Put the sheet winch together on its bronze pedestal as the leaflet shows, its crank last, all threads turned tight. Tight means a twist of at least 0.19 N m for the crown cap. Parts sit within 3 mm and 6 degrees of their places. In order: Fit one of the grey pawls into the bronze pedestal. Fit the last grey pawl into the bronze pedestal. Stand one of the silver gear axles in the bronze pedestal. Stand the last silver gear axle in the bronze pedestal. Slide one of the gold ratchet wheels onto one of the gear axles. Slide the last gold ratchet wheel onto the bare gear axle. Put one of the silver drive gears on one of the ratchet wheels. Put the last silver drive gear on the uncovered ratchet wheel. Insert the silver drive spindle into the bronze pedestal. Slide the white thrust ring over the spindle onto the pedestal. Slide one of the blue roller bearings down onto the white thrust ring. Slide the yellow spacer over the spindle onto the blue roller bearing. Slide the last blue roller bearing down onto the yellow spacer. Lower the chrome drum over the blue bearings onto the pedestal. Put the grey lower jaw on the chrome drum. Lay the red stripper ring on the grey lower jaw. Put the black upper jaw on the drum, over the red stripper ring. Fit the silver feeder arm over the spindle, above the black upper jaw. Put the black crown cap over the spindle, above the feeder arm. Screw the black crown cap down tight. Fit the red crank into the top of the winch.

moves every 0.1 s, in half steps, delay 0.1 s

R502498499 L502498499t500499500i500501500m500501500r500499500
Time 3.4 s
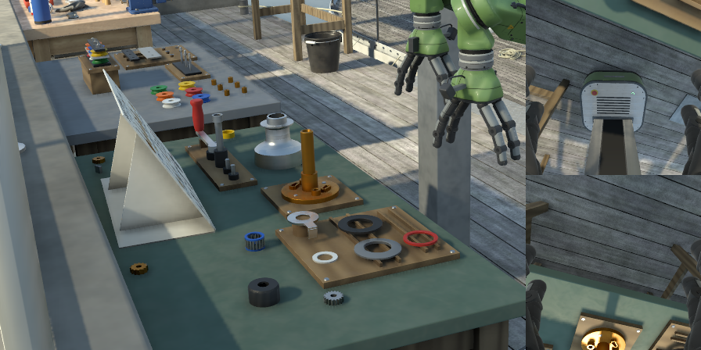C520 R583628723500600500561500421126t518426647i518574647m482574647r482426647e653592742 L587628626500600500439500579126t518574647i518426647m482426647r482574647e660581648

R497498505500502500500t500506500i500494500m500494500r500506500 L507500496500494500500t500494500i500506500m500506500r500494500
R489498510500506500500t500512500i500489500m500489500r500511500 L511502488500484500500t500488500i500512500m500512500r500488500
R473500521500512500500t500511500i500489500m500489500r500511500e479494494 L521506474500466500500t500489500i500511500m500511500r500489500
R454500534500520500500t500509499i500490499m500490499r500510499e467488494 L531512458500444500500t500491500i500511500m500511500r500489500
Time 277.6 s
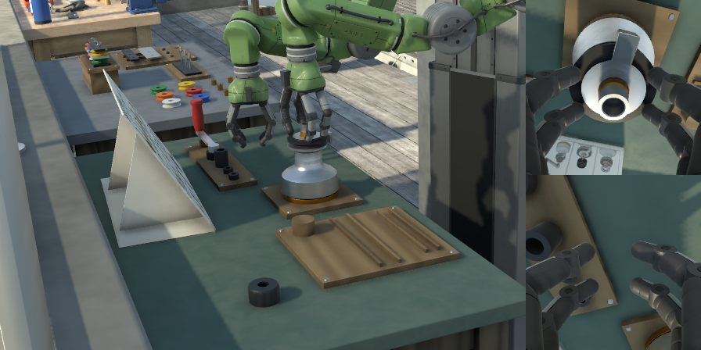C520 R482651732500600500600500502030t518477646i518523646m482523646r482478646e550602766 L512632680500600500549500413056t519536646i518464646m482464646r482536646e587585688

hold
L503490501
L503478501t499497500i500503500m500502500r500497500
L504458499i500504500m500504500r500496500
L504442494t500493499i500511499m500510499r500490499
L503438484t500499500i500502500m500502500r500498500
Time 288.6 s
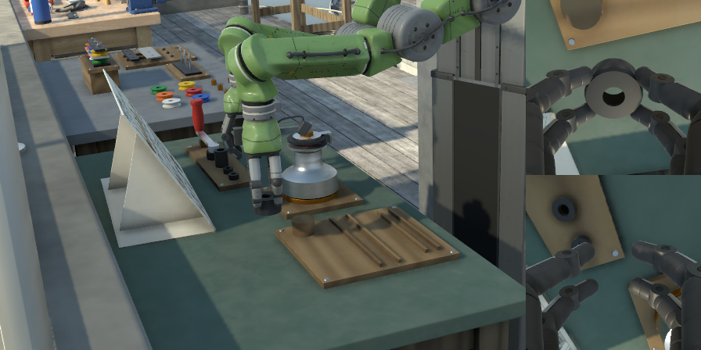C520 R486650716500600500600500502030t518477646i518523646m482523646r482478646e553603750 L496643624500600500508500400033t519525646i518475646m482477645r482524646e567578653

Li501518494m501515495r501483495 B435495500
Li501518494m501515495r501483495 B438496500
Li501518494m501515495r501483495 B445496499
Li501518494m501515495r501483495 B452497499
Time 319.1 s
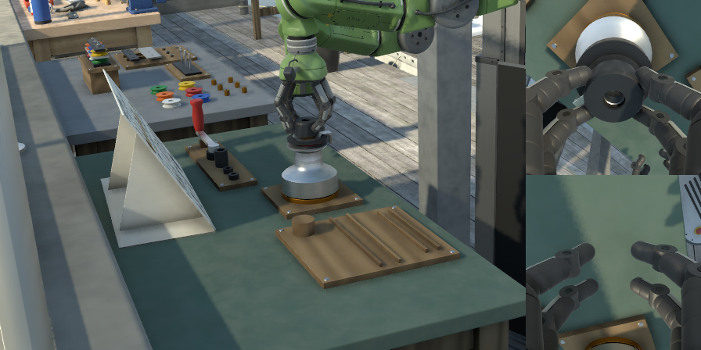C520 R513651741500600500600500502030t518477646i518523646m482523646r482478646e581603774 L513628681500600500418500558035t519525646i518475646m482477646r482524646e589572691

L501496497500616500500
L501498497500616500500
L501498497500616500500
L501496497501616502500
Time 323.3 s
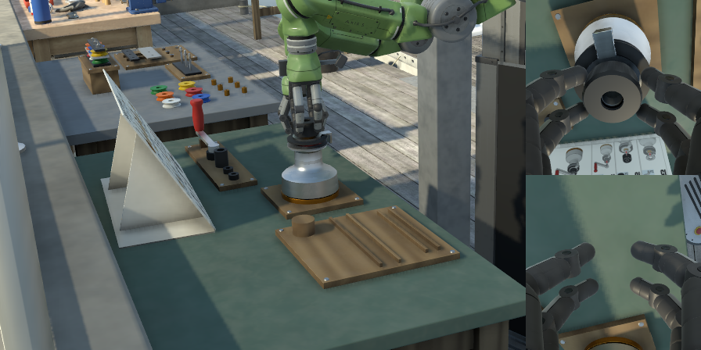C520 R513651740500600500600500502030t518477646i518523646m482523646r482478646e581603774 L512627680500600500528500404045t519531646i518470646m482470646r482530646e587580691

L504498499500392500500
L504498501501392502500
L504500501501392502500
L504500499500392500500
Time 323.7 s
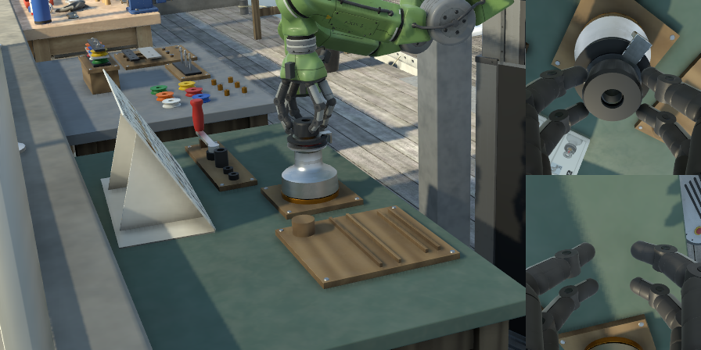C520 R513651740500600500600500502030t518477646i518523646m482523646r482478646e581603774 L512627680500600500587500451045t519531646i518470646m482470646r482530646e588582691

L502498499500392500500
L502498499500392500500
L503498501500408500500
L503498501500448500500
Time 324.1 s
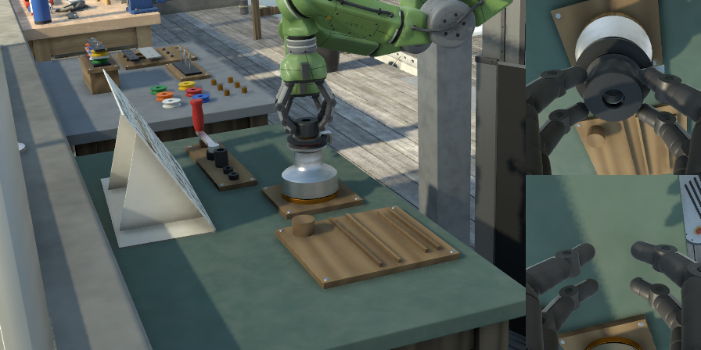C520 R513651740500600500600500502030t518477646i518523646m482523646r482478646e581603774 L512628680500600500597500525045t519531646i518470646m482470646r482530646e587583691

L504498501501482502500
L504498499
Lt500497500i500504500m500504500r500497500
Lt500496500r500496500
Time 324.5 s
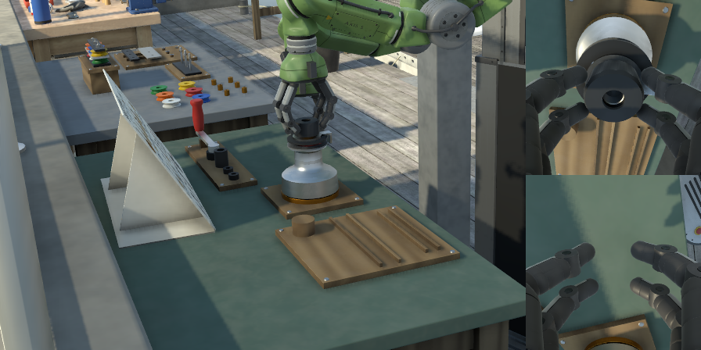C520 R513651740500600500600500502030t518477646i518523646m482523646r482478646e581603774 L512627680499600500592500539045t519530646i518470646m482470646r482530646e587583691

Li500504500m500504500
Lt500496500i500504500m500504500r500496500
Lt500501500i500501500m500504500r500496500
Lt500499500i500503500m500502500r500498500
Lt500493499i500510498m500508498r500491498
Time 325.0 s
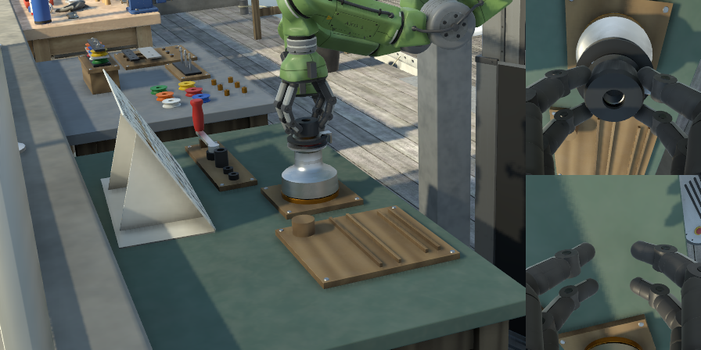C520 R513651740500600500600500502030t518477646i518523646m482523646r482478646e581603774 L512627680499600500592500539038t519527646i518474647m482475646r482526646e587583691

Lt500490498i500515496m500513496r500486496
L504498499500518500500
L504498499500560500500
L504498499500598500500
L504498501500614500500t499491497i500514495m500513496r500487496
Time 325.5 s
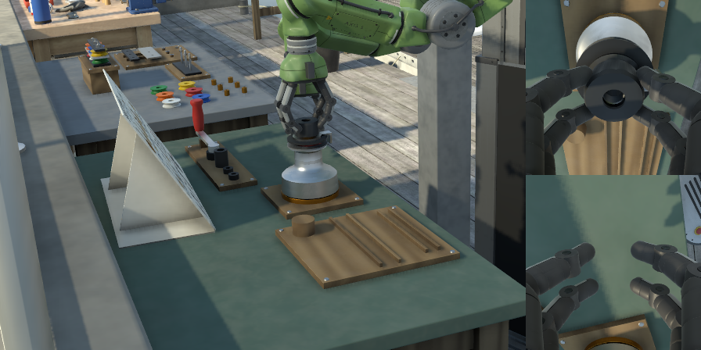C520 R513651741500600500600500502030t518477646i518523646m482523646r482478646e581603774 L512628680500600500599500512035t519526646i518475646m482476646r482525646e587582691

L504498501500616500500t499490496i500517494m500515495r500485495
L504498499500616500500t499489496i500519493m500517494r500483494
L504498499498618501500t500488496m500518494r500482494
L504498499498618501500
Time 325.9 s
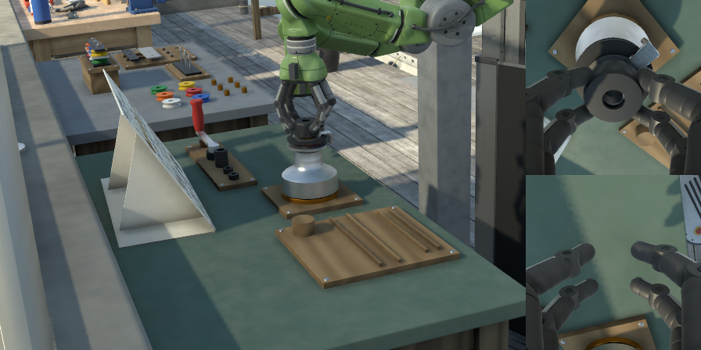C520 R513651740500600500600500502030t518477646i518523646m482523646r482478646e581603774 L512628680500600501576500435034t519525646i518475646m482476646r482524646e587581691

L504498499500616500500
L504498499500616500500
L506498498500616500500
L506498498498616501500
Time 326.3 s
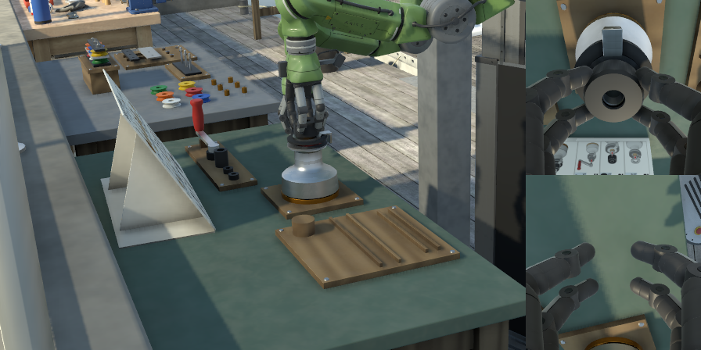C520 R513651741500600500600500502030t518477646i518523646m482523646r482478646e581603774 L512628680500600500502500400034t519525646i518475646m482476646r482524646e588579691

L505498496498616501500
L505496496500618500500
L503498497500618500500
L503498497501616502500
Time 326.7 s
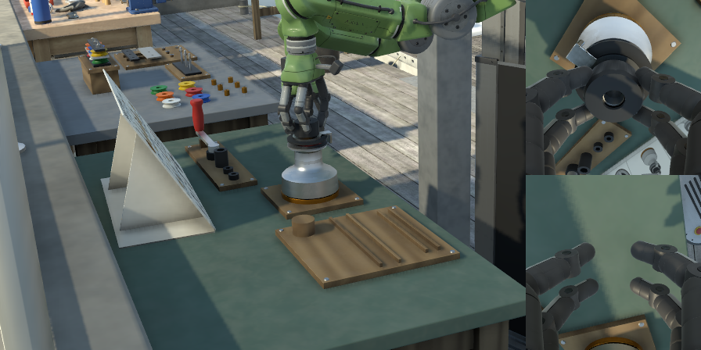C520 R513651741500600500600500502030t518477646i518523646m482523646r482478646e581603774 L512628681500600500427501432034t519525646i518475646m482476646r482524646e588577691

L503496497499616503500
L503498497498616501500
L503498497498616501500
L503496497500616500500
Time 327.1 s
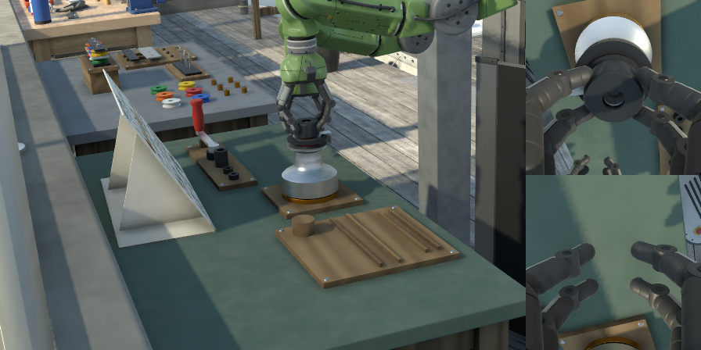C520 R513651741500600500600500502030t518477646i518523646m482523646r482478646e581603774 L512628681500600500400500508034t519525646i518475646m482476646r482524646e589575691

L503496495501616502500
L501496496501618502500
L501496497499616503500
L501496497498616501500
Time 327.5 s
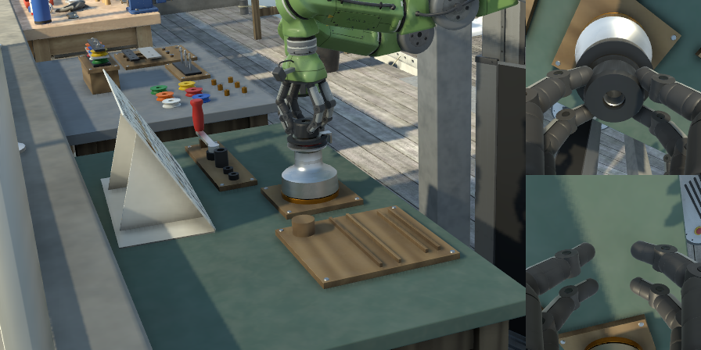C520 R513651741500600500600500502030t518477646i518523646m482523646r482478646e581603774 L513628680500600500439500580034t519525646i518476646m482476646r482524646e589572691

L501496497500618500500
L501496497500616500500
L501496497501600502500
L502496499501558502500
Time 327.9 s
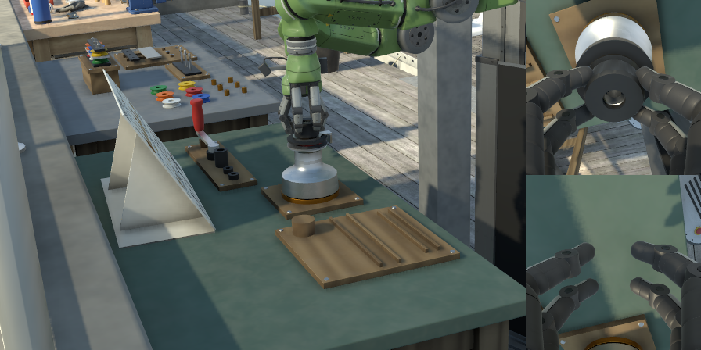C520 R513651740500600500600500502030t518477646i518523646m482523646r482478646e581603774 L513628680500600500517500598034t519525646i518476646m482477646r482525646e589569691

hold
Lt499490497i500517495m500515495r500484495
Lt499492498i500514496m500512496r500487496
Lt500495499i500508498m500507498r500492498
Lt500499500i500502500m500501500r500498500
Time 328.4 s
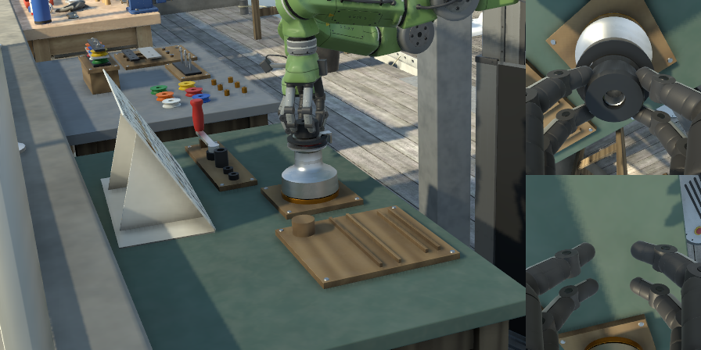C520 R513651740500600500600500502030t518477646i518523646m482523646r482478646e581603774 L513628680500600500533500595036t519527646i518475646m482475646r482526646e589569691

Lt500500499i500499500m500499500r500501500
Lt500501500i500499500m500499500
L502498499t500501500i500498500m500498500r500501500
Lt500502500i500498500m500498500r500502500
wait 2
L504500501500484500500t500499500
L504500501500442500500
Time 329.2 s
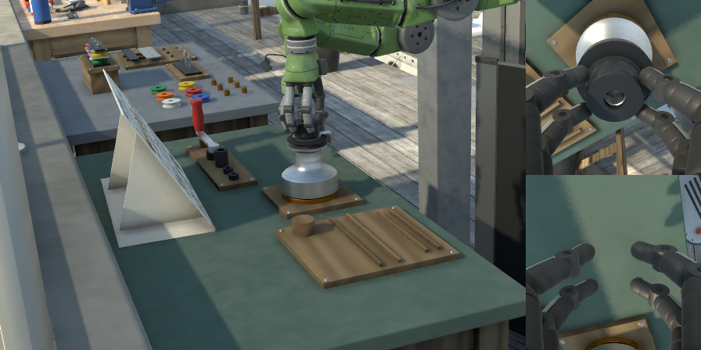C520 R513651740500600500600500502030t518477646i518523646m482523646r482478646e581603774 L512628680500600500532500595042t519529646i518472646m482473646r482529646e589569691

L504498501500404500500t500499500i500499500m500498500r500501500
L502498499500390500500t500501500
L502498499500388500500i500498500m500498500
L504500499500386500500r500501500
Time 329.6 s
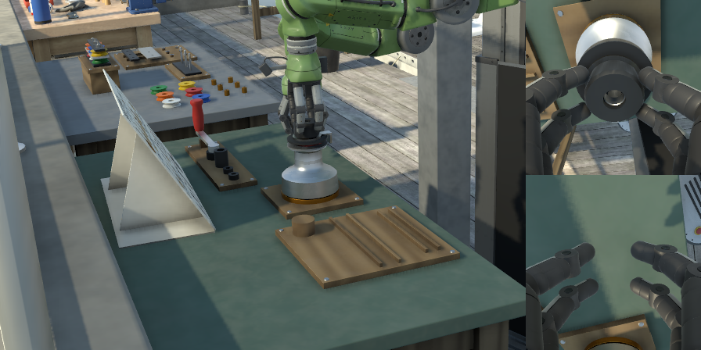C520 R513651740500600500600500502030t518477646i518523646m482523646r482478646e581603774 L512628680500600500467500594042t519529646i518471647m482471646r482529646e589572691

L504498499500386500500m500499500
L504498499500386500500t500501500
L503498501500386500500
L503500501500386500500
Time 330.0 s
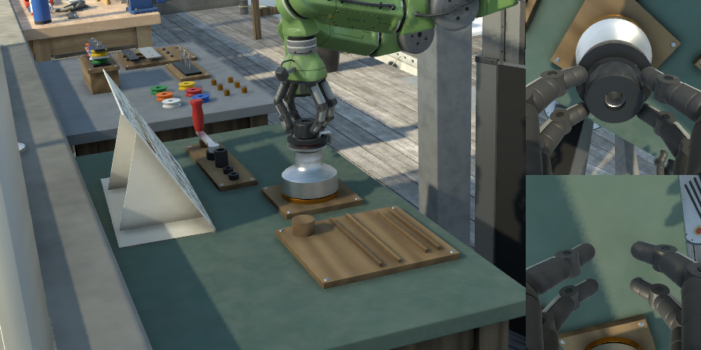C520 R513651740500600500600500502030t518477646i518523646m482523646r482478646e581603774 L512628680500600500409500540044t519530646i518470647m482470646r482530646e589575691

L503498501500386500500
L502498499500388500500
L502498499500388500500
L504500499500388500500
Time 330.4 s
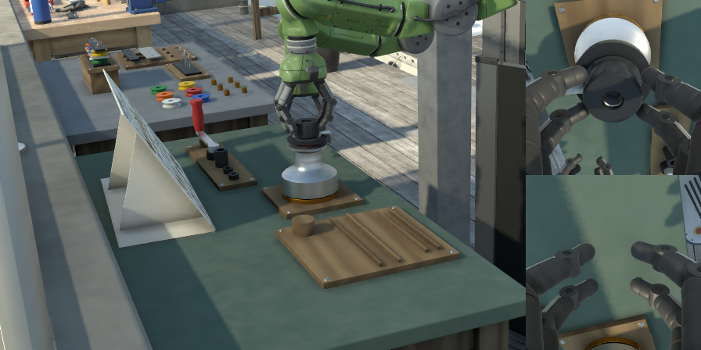C520 R513651740500600500600500502030t518477646i518523646m482523646r482478646e581603774 L512628680500600500408500461045t519530646i518470647m482470646r482530646e588577691

L504498501500388500500
L504498501500386500500
L502498499500386500500
L502498499500388500500
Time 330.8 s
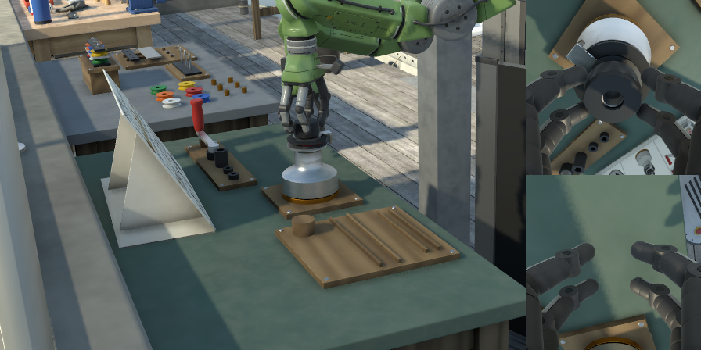C520 R513651740500600500600500502030t518477646i518523646m482523646r482478646e581603774 L513628680500600500465500406045t519530646i518470647m482470646r482530646e588579691

L502498499500388500500
L504500501500388500500
L504498501501404502500
L504498499501444502500
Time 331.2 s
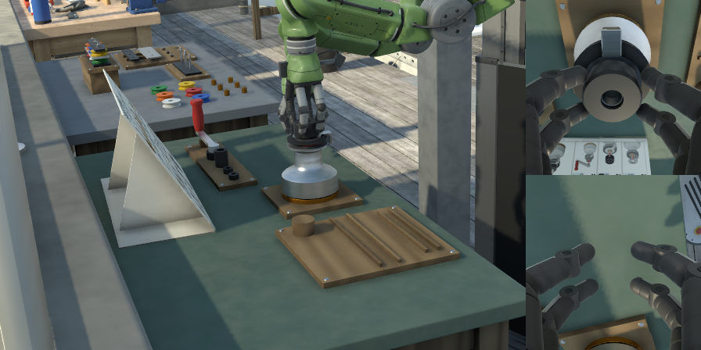C520 R513651740500600500600500502030t518477646i518523646m482523646r482478646e581603774 L512628680500600500543500410045t519530646i518470647m482470646r482530646e588581691

hold
hold
Lt500496500i500504500m500504500r500496500
L503498501i500505500r500495500
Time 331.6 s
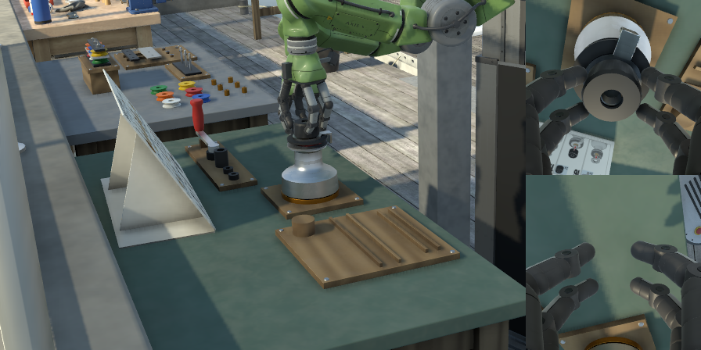C520 R513651740500600500600500502030t518477646i518523646m482523646r482478646e581603774 L512628680500600500556500417045t519530646i518470647m482470646r482530646e588581691

Lt500496500i500505500m500504500
Lt500496500i500499500m500504500r500495500
Lt500496500m500504500r500501500
Lt500492498i500515496m500512497r500487496
Lt500481493i500532488m500529489r500471488
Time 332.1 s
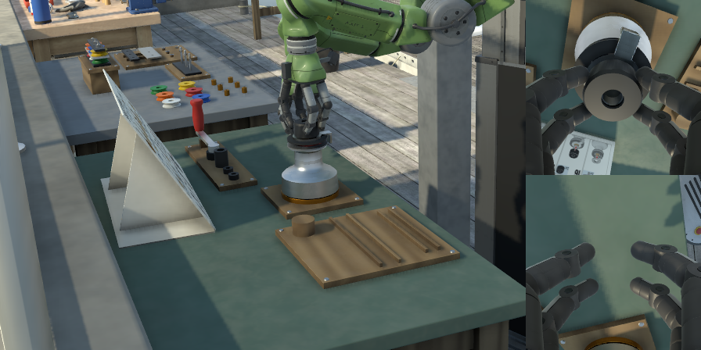C520 R513651740500600500600500502030t518477646i518523646m482523646r482478646e581603774 L512628680500600500556500417038t519525646i518471647m482474647r482526647e588581691

Lt499479491i500533486m500532486r500468486
Lt499480492i500532487r500469487
hold
Lm500529487
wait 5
L506496498
hold
Lt499479492i500533486m500532486r500468486
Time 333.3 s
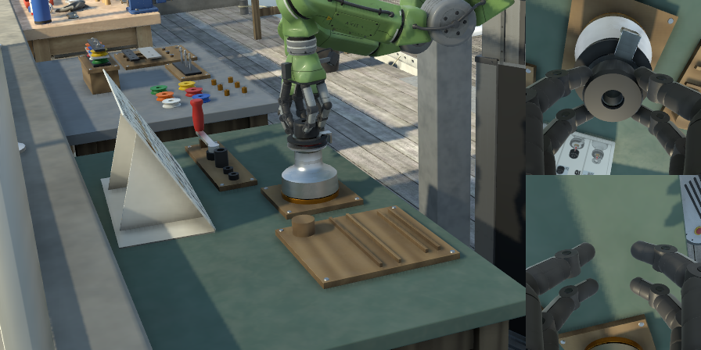C520 R513651740500600500600500502030t518477646i518523646m482523646r482478646e581603774 L512628680500600500556500417033t519523646i518475646m482476646r482524646e588582691

Lt499476490i500537483m500536483r500464483
L506496500500504500500t499472487i500542478m500541478r500459478
L504496501500538500500
L504496501500582500500
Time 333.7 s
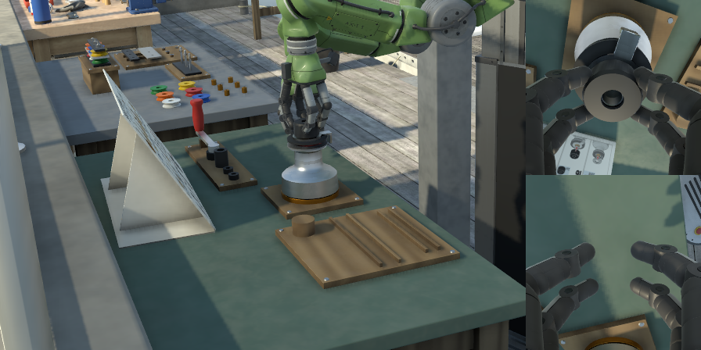C520 R513651740500600500600500502030t518477646i518523646m482523646r482478646e581603774 L512628680500600500548500412032t519523645i518475646m482477646r482523646e588581691

L506496500500608500500
L506496500500616500500
L506496500500618500500
L506496498500618500500
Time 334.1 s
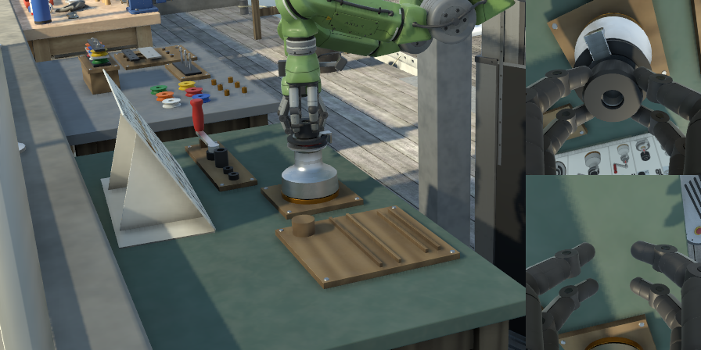C520 R512651741500600500600500502030t518477646i518523646m482523646r482478646e581603774 L512628680500600500470500404032t519523645i518475646m482477646r482523646e588580691

L506496498498618501500
L506496498498618501500
L506496498500618500500
L506496498500618500500
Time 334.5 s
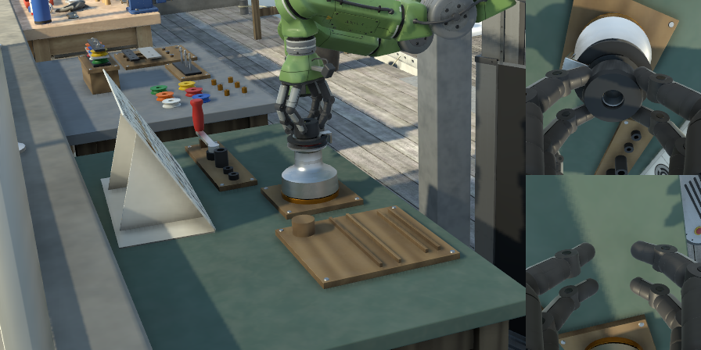C520 R513651741500600500600500502030t518477646i518523646m482523646r482478646e581603774 L512628681500600500409500458032t519523645i518475646m482477646r482523646e588577691

L505496496501618502500
L505496496501618502500
L505496496498606501500
L505496496498590501500
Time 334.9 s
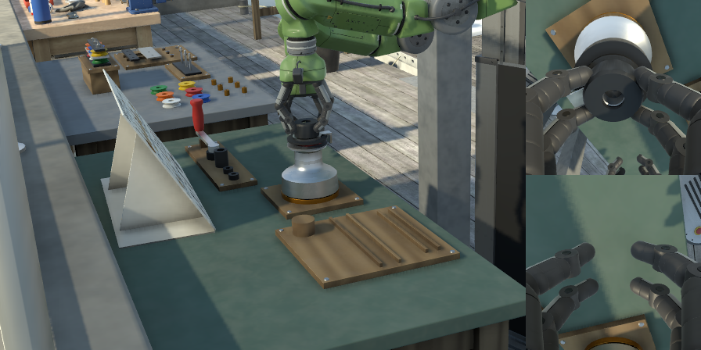C520 R513651741500600500600500502030t518477646i518523646m482523646r482478646e581603774 L512628681500600500407500537032t519523645i518475646m482477646r482523646e589575691

L505496496500572500500
L505496496501558502500
L505496496501544502500
L503494497500534500500
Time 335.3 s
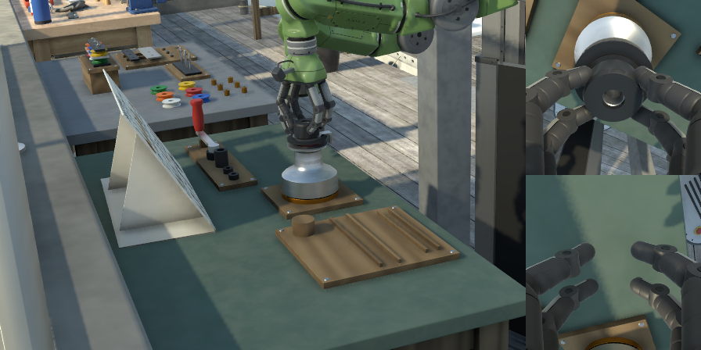C520 R513651741500600500600500502030t518477646i518523646m482523646r482478646e581603774 L513628681500600500431500572032t519523646i518475646m482478646r482523646e589574691

L503494497500530500500
L503496497498528501500
L503496497499528503500
L503494497501528502500
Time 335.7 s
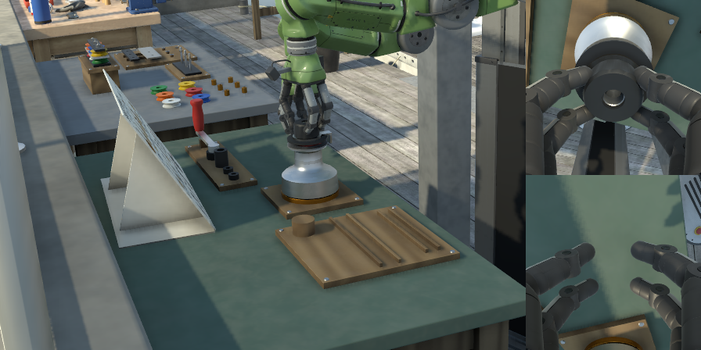C520 R513651741500600500600500502030t518477646i518523646m482523646r482478646e581603774 L513628681500600500446500584032t520523645i518475646m482478646r482523646e589573691

L503494497500530500500
L503494497500530500500
L503494497500524500500
L503494497501516502500
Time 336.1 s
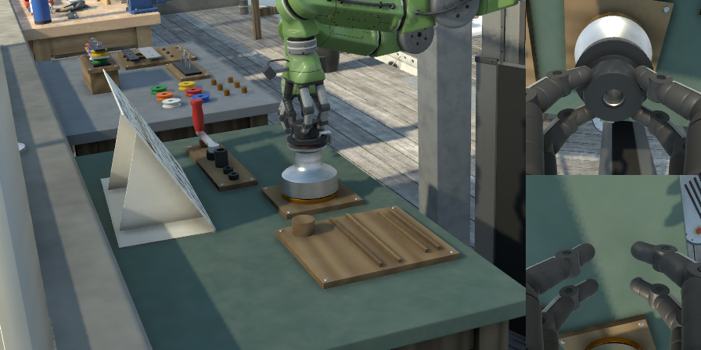C520 R513651740500600500600500502030t518477646i518523646m482523646r482478646e581603774 L513628681500600500463500593032t520523645i518475646m482478646r482523646e589572691

L503494497499512503500
L503494497498512501500
L501494497500512500500
L501494497500512500500
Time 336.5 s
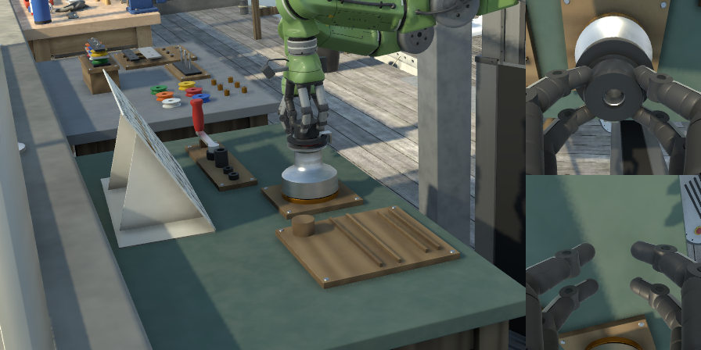C520 R513651741500600500600500502030t518477646i518523646m482523646r482478646e581603774 L513628681500600500469500595032t520523645i518475646m482478646r482523645e589572691

L503494497501512502500
L501494497501512502500
L501494497500512500500
L501494497498512501500
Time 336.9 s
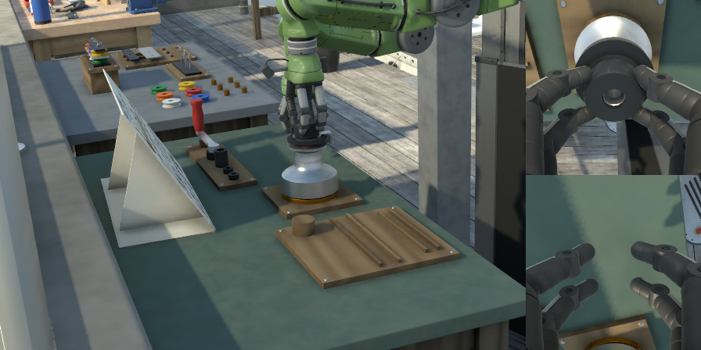C520 R513651740500600500600500502030t518477646i518523646m482523646r482478646e581603774 L513628680500600501475500597032t521523645i518475646m482479646r482523646e589572691

L504498499500498500500
Lt497472487i501542479m501538479r501460479
hold
Li501542478m501538478r501460479
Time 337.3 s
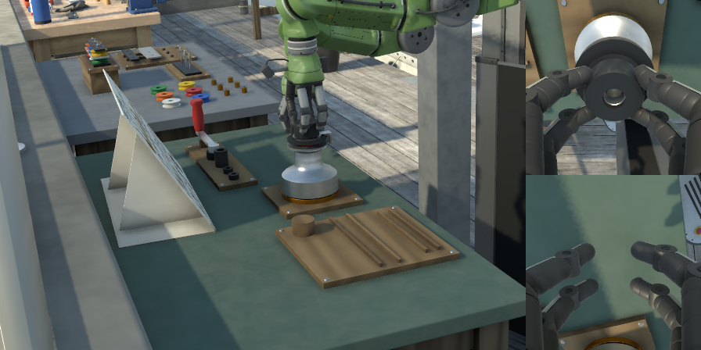C520 R513651741500600500600500502030t518477646i518523646m482523646r482478646e581603774 L513628680500600501473500596032t521523645i518475646m482479646r482523645e589572691

Li501542478m501538478r501460479
L502498499501504502500i501542478m501538478r501460479
L502498499501508502500i501542478m501538478r501460479
L502498499500510500500i502542478m502538478r502460479
Li502542479m502538479r502460479
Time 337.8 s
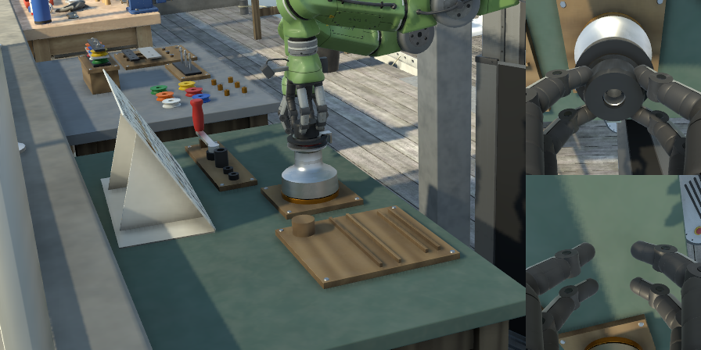C520 R513651740500600500600500502030t518477646i518523646m482523646r482478646e581603774 L513628680500600501475499597032t521523645i518475646m482479645r482523645e589572691

L502498499500506500500i502542479m502538479r502460479
Li502542479m502538479r502460479
Li502542479m502538479r502460479
Li502542479m502538479r502460479
Li502542479m502538479r502460479
Li502542479m502538479r502460479
Li502542478m502538478r502460479
Lt498481492i502529488m502526488r502472488
Lt499495498i500508498m500507498r500493498
Lt500501500i500499500m500499500r500501500
Lt500501500i500499500m500499500
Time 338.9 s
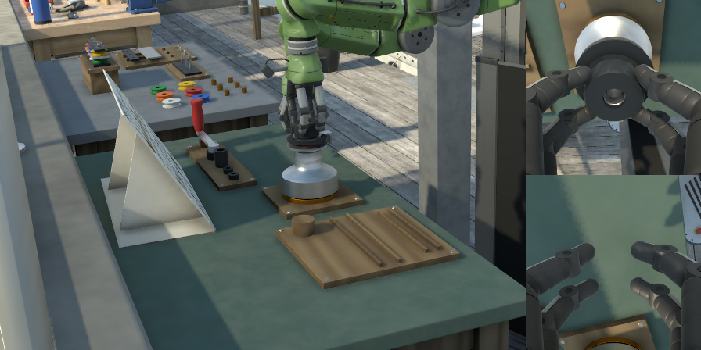C520 R513651740500600500600500502030t518477646i518523646m482523646r482478646e581603774 L513628680500600501477499597035t521524646i518473646m482478646r482525646e589572691

Lt499502500i500499500m500498500r500501500
Lt499502500i500499500m500498500r500501500
Lt499505500i500496500m500493500r500505500
Lt498506500i500495500m500492500r500506500
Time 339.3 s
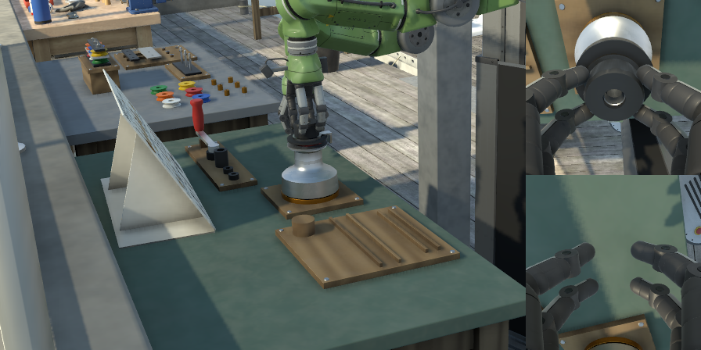C520 R513651740500600500600500502030t518477646i518523646m482523646r482478646e581603774 L513628680500600501478499598041t520528646i518471646m482474646r482527646e589572691

Lt498505501i500497501r500506501
Lt499501501m500498501r500502501
L504498501i500501500
Lt500499500r500499500
hold
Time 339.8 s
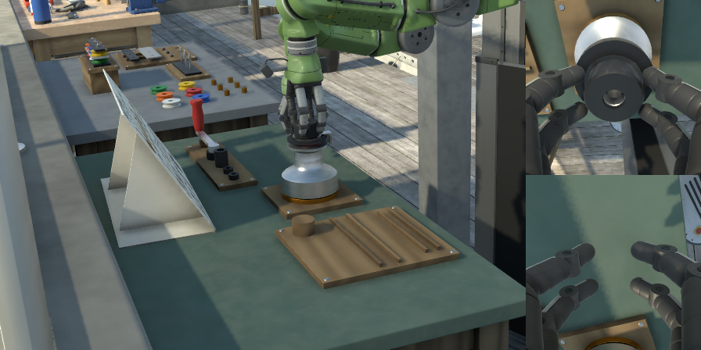C520 R513651740500600500600500502030t518477646i518523646m482523646r482478646e581603774 L513628680500600501478499598047t519531647i518469647m482469647r482532647e589572691

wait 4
L502500499
hold
hold
hold
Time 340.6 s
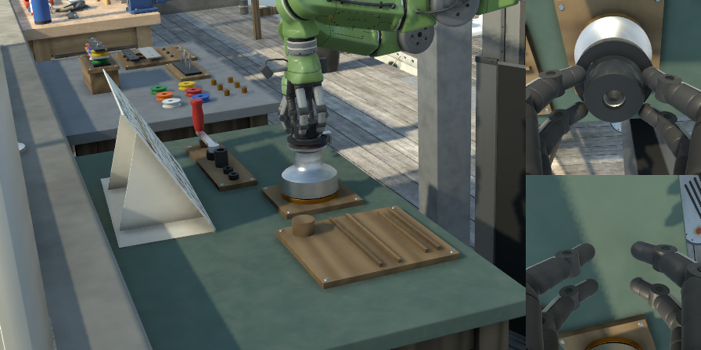C520 R513651740500600500600500502030t518477646i518523646m482523646r482478646e581603774 L513628680500600501478499598047t519531647i518469647m482469647r482532647e589572691

R496494501500508500500 L504492501
R487490504500520500500 L504486501
R471484509500538500500 L504476499
R459480516500558500500 L507468496500498500500
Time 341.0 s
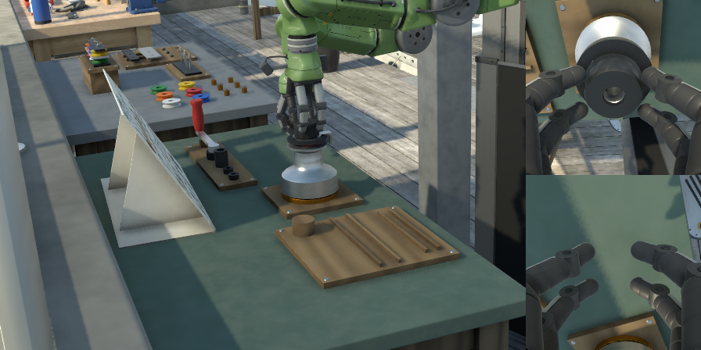C520 R509649741500600500599500488030t518477646i518523646m482523646r482478646e578603773 L513626680500600501478499598047t519531647i518469647m482469647r482532647e589571691

R445484520500578500500 L520462485500496500500
R434490524501590502500 L537466473500492500500
R428494524501598502500 L558476454500486500500
R428496524500602500500 L578486437500482500500
